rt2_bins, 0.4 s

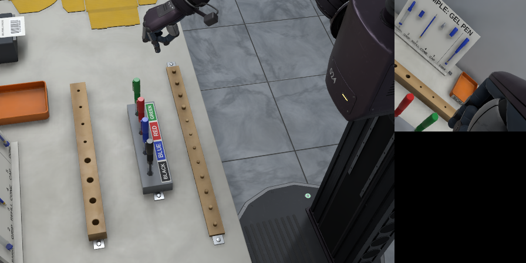R 462 -218 251, 8 3 -100, 100 -5 8, 0, tips 17 37 67, 15 38 104, 5 36 62, -9 34 55, -19 32 50. Base. Camera 670 664 1146, -21 -57 -80, -96 27 6

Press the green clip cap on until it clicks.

0 114 129 136 124 138 128 255 128 128 128 128 128 128 128 128 128 128 128 128 128 128 128 128 128 128
